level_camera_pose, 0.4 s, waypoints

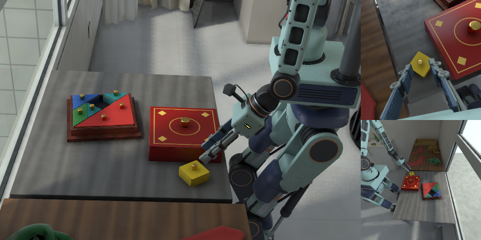R 133 844 1115, -57 82 8, 14 0 99, 42. Camera 943, 4 56 83, 100 -7 0
R533711529443582508514500599042

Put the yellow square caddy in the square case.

R526722528
